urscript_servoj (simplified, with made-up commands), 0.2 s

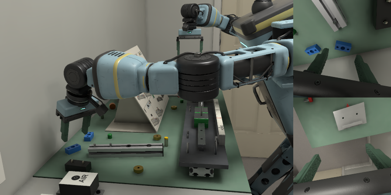R joints 140 79 -93 124 -74 105 -44, 369 -380 1066, 0 0 -100, 100 0 0, 102. L joints 109 42 -83 58 -89 71 160, 688 357 927, 28 -20 -94, 57 82 -1, 60. Torso joints 418. Base. Camera 325 1100 1268, 18 -94 -28, -98 -17 -3
right: servoj([2.4487, 1.3804, -1.6293, 2.1579, -1.2962, 1.8308, -0.7637])
right: rq_move(19)
left: servoj([1.9052, 0.7365, -1.4478, 1.0181, -1.5447, 1.2398, 2.7983])
left: rq_move(117)
set_torso([0.418])
set_base([0.000, 0.000, 0.0000])

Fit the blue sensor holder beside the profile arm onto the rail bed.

left: servoj([1.9021, 0.7425, -1.4471, 1.0265, -1.5478, 1.2298, 2.8110])
left: rq_move(118)
set_base([0.000, 0.000, 0.0001])
